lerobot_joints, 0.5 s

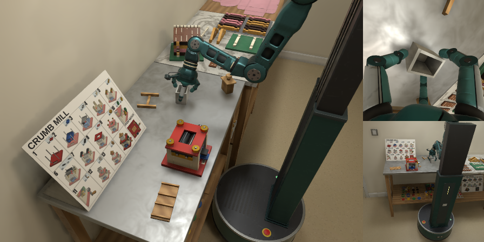R joints 1 10 99 30 -102 82, 481 23 920, 26 -18 -95, 16 -96 22, 75, tips 0 -46 152, 40 23 152, -40 23 153. Torso joints 798. Base. Camera 89 965 1700, 28 -67 -69, -92 -39 0
{"j1.pos": 0.8, "j2.pos": 9.9, "j3.pos": 99.2, "j4.pos": 29.7, "j5.pos": -101.6, "j6.pos": 81.6, "grip.pos": 51, "thumb_x.pos": 0.0, "thumb_y.pos": -45.8, "thumb_z.pos": 152.3, "index_x.pos": 39.8, "index_y.pos": 23.0, "index_z.pos": 152.3, "middle_x.pos": -39.5, "middle_y.pos": 22.8, "middle_z.pos": 152.7, "t1.pos": 798.3, "forward.pos": 0.0, "left.pos": 0.0, "turn_left.pos": 0.0}

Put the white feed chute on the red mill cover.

{"j1.pos": 0.8, "j2.pos": 9.9, "j3.pos": 99.2, "j4.pos": 29.7, "j5.pos": -101.5, "j6.pos": 81.6, "grip.pos": 32, "thumb_x.pos": 0.0, "thumb_y.pos": -34.9, "thumb_z.pos": 152.4, "index_x.pos": 32.1, "index_y.pos": 18.8, "index_z.pos": 152.4, "middle_x.pos": -29.4, "middle_y.pos": 16.9, "middle_z.pos": 152.8, "t1.pos": 798.3, "forward.pos": 0.0, "left.pos": 0.0, "turn_left.pos": 0.0}
